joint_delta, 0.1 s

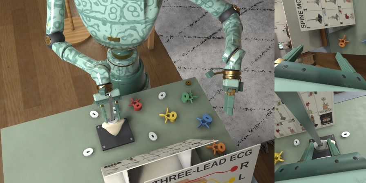R joints 35 8 -66 87 18 -66 -118, 489 68 121, 64 35 -68, 48 -88 0, 45. L joints -17 54 24 110 66 -60 109, 453 524 259, 75 7 -66, -66 7 -75, 110. Torso joints 396. Base. Camera 1144 300 1218, -59 -11 -80, -19 98 0

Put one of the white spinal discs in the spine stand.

R501499499495502501499490 L440483579479662410574500 B500500500
